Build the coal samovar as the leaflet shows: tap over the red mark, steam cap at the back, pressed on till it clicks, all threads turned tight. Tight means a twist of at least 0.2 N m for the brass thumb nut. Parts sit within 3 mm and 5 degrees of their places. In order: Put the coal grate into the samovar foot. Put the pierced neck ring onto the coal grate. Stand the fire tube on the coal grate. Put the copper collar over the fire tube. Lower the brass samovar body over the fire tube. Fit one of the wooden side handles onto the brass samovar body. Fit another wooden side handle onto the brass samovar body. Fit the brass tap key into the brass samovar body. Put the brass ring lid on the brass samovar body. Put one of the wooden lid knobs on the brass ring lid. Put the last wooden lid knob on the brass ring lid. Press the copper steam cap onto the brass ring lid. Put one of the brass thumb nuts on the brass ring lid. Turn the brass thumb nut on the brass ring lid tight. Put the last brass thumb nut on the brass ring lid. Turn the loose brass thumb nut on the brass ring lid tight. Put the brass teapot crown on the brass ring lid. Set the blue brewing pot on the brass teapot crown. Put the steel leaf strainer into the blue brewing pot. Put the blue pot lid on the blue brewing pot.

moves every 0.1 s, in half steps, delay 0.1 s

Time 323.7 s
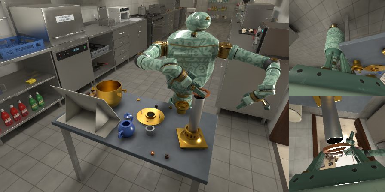C531 R573612441580561500501499600083e496593503 L656662481476586544413500452021e708603517

R496524501
R499512502
hold
hold
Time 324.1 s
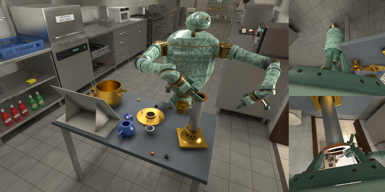C531 R573617441579561501501497600083e496595504 L656662481476586544413500452021e708603517

hold
R499530502
R499566502
R498588501
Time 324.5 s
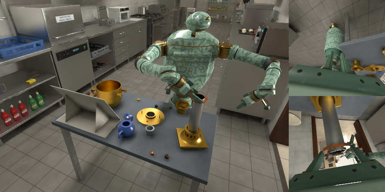C531 R573624441579561501501497600083e495599504 L656662481476586544413500452021e708603517

R498594501
R499600502e505546505
R499600502
R499598502
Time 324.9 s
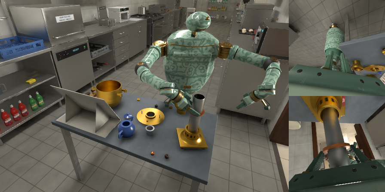C531 R573643441580561501501497600083e496607505 L656662481476586544413500452021e708602517

R499598502
R499592502
R499582502
R499564502
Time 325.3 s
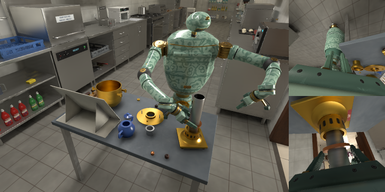C531 R572666441580561501501497600083e501620506 L656662481476586544413500452021e708602517

R499546502
R499524502
hold
hold
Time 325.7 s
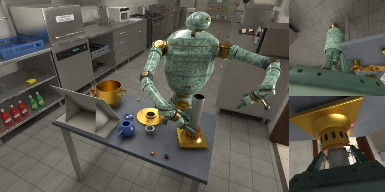C531 R572672441580560501501497600083e503623507 L656662481476586544413500452021e708602517

R500502500499500502515
hold
hold
hold
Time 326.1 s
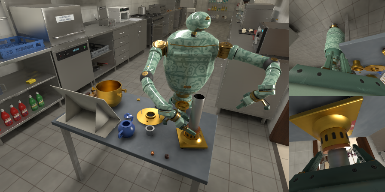C531 R572672441579561501501498600098e504623507 L656662481476586544413500452021e708602517

hold
hold
R479482501498500499500
R454464502496498499500
R434454508496498501500
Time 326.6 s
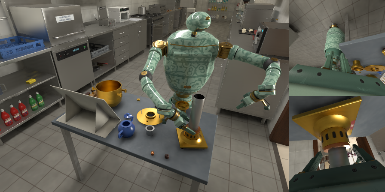C531 R568669441579561500501499600098e499621508 L656662481476586544413500452021e708602517

R425454518498496506500
R412458537499492510500e424462528
R400464559500490515500
R394470574500490516500
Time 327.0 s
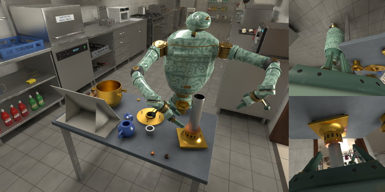C531 R549660448575567502497500600098e483614514 L656662481476586544413500452021e708603517

R395474578500488516500
R398476581500486516500
R400478581502486517500
R400480583500488516500
